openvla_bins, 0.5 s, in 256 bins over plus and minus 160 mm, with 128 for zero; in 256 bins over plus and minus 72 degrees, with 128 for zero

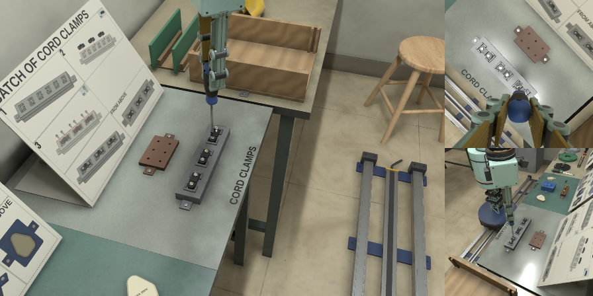R -19 -155 868, 0 70 72, -37 -67 65, 32. Camera 726, 0 -70 -71

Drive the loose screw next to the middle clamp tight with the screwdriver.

127 132 134 127 93 92 0
